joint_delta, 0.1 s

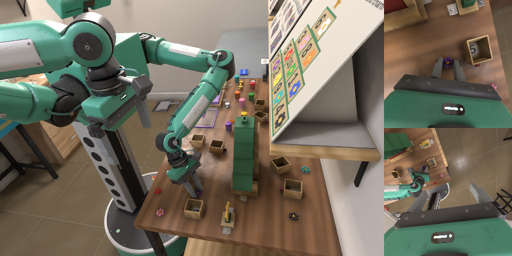R joints -14 129 31 112 -51 86 -144, 461 -351 400, 0 0 -100, 0 -100 0, 110. L joints 85 -5 -111 99 54 -73 98, 478 -169 17, 41 -12 -90, -28 -96 0, 27. Torso joints 613. Base. Camera 781 -629 697, -41 69 -59, 90 41 -14

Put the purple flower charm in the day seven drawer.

L503500504502504497499473 B500500500
